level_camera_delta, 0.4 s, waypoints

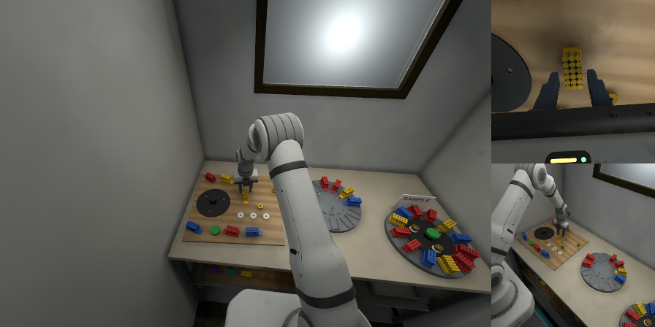R 0 736 611, 0 100 0, 99 0 12, 37. Base. Camera 807, 0 67 74, 100 0 0

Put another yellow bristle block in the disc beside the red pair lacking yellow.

R500525500501501500482
